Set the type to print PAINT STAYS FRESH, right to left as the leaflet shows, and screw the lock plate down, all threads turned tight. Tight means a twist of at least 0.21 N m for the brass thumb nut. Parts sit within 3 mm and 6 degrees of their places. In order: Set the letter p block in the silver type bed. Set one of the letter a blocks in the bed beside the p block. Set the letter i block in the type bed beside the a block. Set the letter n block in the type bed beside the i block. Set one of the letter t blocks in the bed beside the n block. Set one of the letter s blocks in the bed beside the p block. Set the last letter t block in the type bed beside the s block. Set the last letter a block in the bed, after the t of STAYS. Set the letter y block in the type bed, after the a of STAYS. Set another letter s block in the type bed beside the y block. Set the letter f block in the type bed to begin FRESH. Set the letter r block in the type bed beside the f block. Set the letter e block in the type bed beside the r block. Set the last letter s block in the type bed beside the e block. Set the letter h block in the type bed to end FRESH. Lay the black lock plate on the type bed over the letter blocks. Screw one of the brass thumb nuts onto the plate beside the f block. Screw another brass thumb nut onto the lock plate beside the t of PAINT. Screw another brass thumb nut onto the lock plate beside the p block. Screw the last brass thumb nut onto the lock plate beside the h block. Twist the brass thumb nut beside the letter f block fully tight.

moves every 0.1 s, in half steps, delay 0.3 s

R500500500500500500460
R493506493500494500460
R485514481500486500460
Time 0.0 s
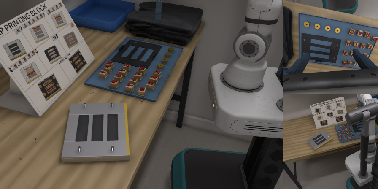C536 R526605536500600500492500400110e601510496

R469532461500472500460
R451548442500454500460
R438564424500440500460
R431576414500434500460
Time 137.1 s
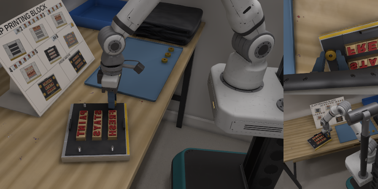C536 R487652450500600500460500408026e551530472

R500504500500626500500
R500504500500626500500
R500504500500626500500
R500504500500628500500
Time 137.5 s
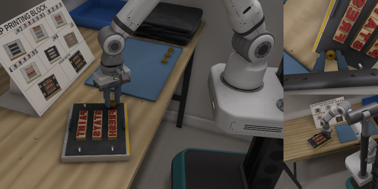C536 R487652450500600500407500463026e550530472

R500504500500624500500
R500504500500604500500
R500504500500578500500
R500504500500546500500
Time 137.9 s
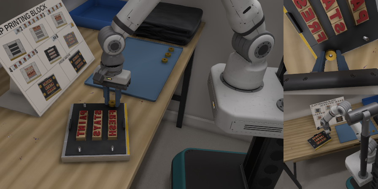C536 R487652450500600500413500549026e550530472

hold
hold
hold
R500500500
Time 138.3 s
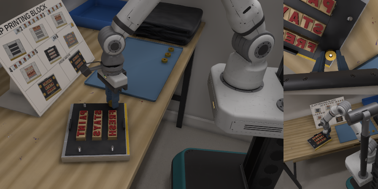C536 R487652450500600500445500583026e550530472

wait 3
R500500500500500500510
R500500500500500500508
hold
hold
R500500500500490500500
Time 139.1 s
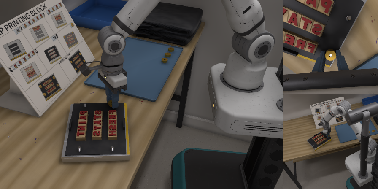C536 R487652450500600500445500583034e551530472

R500500500500466500500
R500500500500436500500
R500500500500406500500
R500500500500386500500
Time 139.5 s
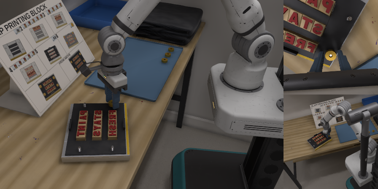C536 R487652450500600500432500573034e550530472

R500500500500378500500
R500500500500376500500
R500500500500376500500
R500500500500376500500
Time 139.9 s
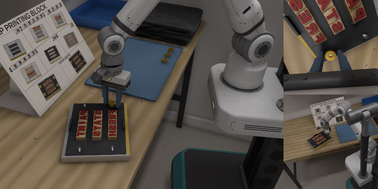C536 R487652450500600500400500502034e550530472

R500500500500378500500
R500500500500378500500
R500500500500376500500
R500500500500376500500
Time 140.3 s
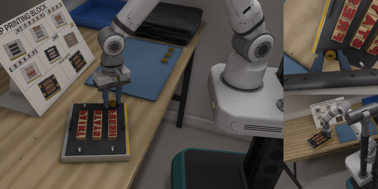C536 R487652450500600500434500425034e550530472

R501500501500376500500
R501498501500378500500
R500498500500378500500
R500500500500376500500
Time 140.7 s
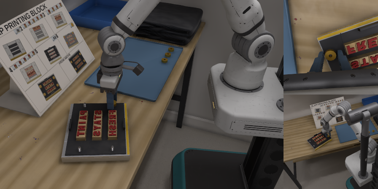C536 R487653450500600500506500400034e550530472

R500500500500376500500
R500500500500376500500
R500500500500376500500
R500500500500376500500
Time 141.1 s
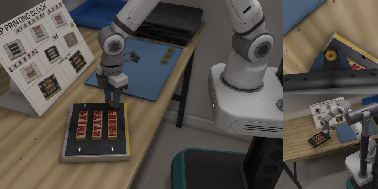C536 R487652450500600500580500441034e550530472

R500500500500378500500
R500498500500378500500
R501500499500376500500
R501500499500376500500
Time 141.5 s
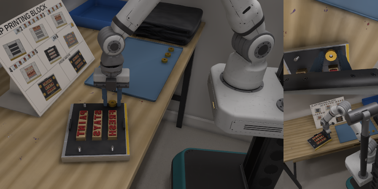C536 R487652450500600500597500524034e550531472

R500500500500376500500
R500498500500386500500
R500498500499406501500
R501500501499432501483
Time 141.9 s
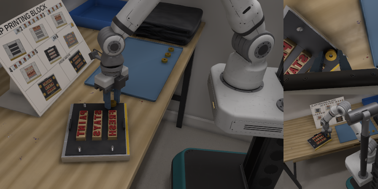C536 R487652450501600500533500594034e550531472

R501500501500466500500
R500500500
hold
R500500500500500500500
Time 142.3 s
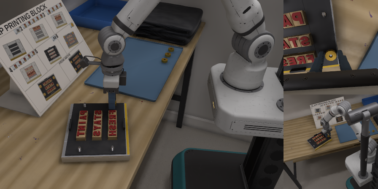C536 R487652450500600500494500600029e550530472

hold
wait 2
R500500500500528500500
R500500500500558500500
R500500500500588500500
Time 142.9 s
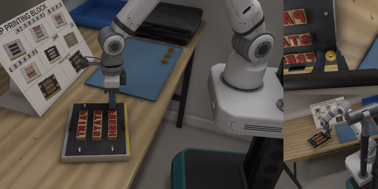C536 R487652450500600500494500600026e550530472

R500500500500610500500
R500500500500622500500
R500500500500624500500
R500500500500622500500
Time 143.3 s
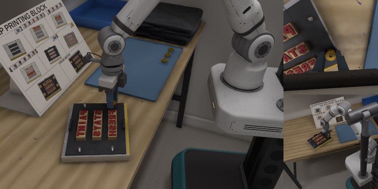C536 R487652450500600500549500587026e550530472

R500500500500622500500
R500500500500624500500
R500500500500624500500
R500500500500624500500
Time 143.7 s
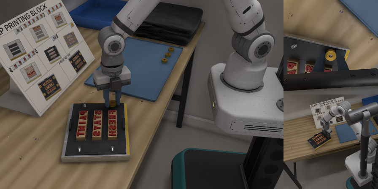C536 R487652450500600500600500508026e550530472

R500500500500618500500
R500500500500592500500
R500500500500562500500
R500500500500544500500
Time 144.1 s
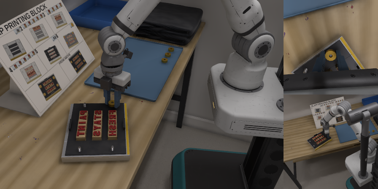C536 R487653450500600500577500437026e550530472

R500500500500540500500
R500500500500540500500
R500500500500546500500
R500500500500574500500
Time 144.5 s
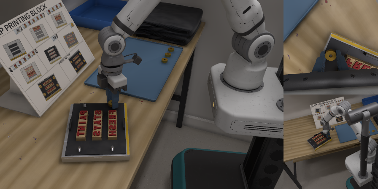C536 R487653450500600500545500411026e550530472

R500500500500604500500
R500500500500620500500
R500500500500622500500
R500500500500622500500
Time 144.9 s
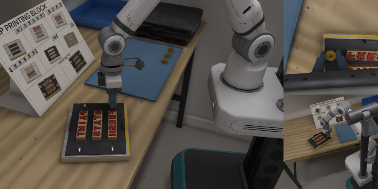C536 R487653450500600500499500400026e550530472

R500500500500624500500
R500500500500624500500
R500500500500624500500
R500500500500624500500
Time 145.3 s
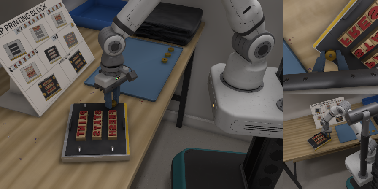C536 R487653450500600500416500446026e550530472

R500500500500624500500
R500500500500624500500
R500500500500620500500
R500500500500602500500
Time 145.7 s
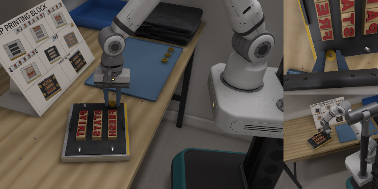C536 R487653450500600500402500520026e550531472

R500500500500576500500
R500500500500542500500
R500500500500516500500
hold
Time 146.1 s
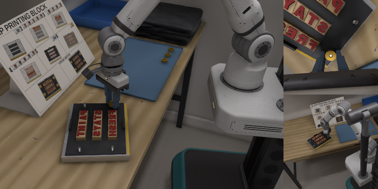C536 R487653450500600500439500580026e550531472

hold
R500500500500500500510
R500500500500500500508
hold
hold
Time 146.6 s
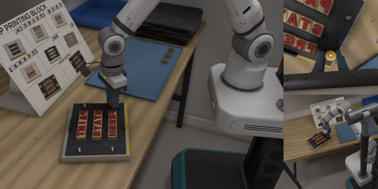C536 R487653450500600500445500584027e550531472

R500498500500496500500
R500500500500474500500
R500500500500444500500
R500500500500412500500
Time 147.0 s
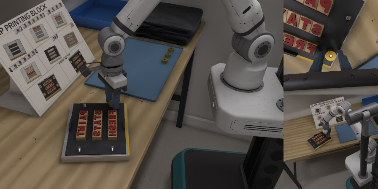C536 R487653450500600500445500584036e550531472

R500498500500390500500
R500498500500380500500
R500500500500378500500
R500500500499376499500
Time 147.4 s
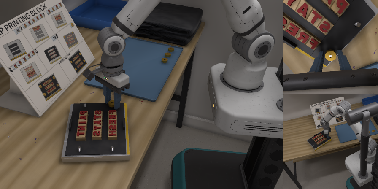C536 R487653450500600500414500550034e550531472

R500500500499376499500
R500500500500376500500
R500500500500378500500
R500500500500378500500
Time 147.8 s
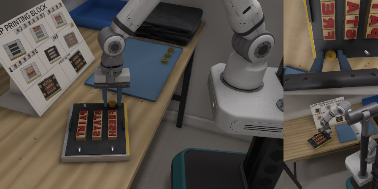C536 R487653450500600500406500466034e550531472

R500500500500376500500
R501498501500376500500
R500498500500376500500
R500500500500378500500
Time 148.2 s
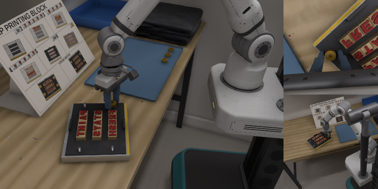C536 R487653450500600500466500406034e550531472

R500500500500378500500
R501500499500376500500
R500500500500376500500
R500500500500376500500
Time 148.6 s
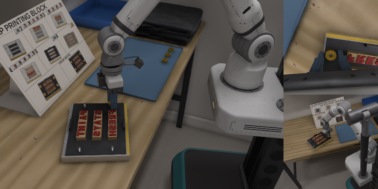C536 R487653450500600500560500420034e550531472

R500498500500376500500
R500498500500378500500
R500500500500378500500
R500500500500376500500
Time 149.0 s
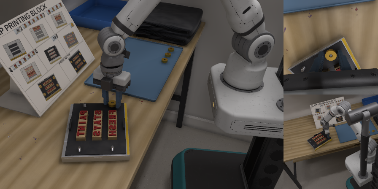C536 R487653450500600500600500496034e550531472

R501500501500376500500
R501500501500376500500
R500500500500380500500
R500500500500400500500
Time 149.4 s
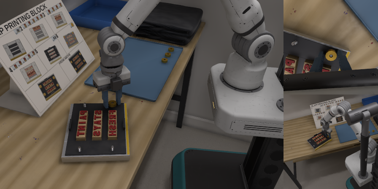C536 R487653450500600500575500566034e550531472

R500498500500424500483
R500498500500456500500
hold
hold
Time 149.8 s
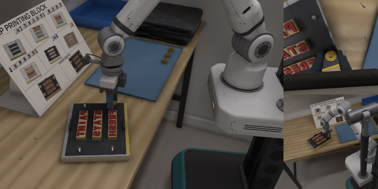C536 R487653450500600500507500600034e550531472

hold
hold
hold
hold
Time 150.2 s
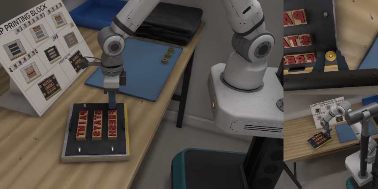C536 R487653450500600500494500600026e550531472

R500500500500526500500
R500500500500558500500
R500500500500590500500
R500500500500610500500
R500500500500620500500
R500500500500622500500
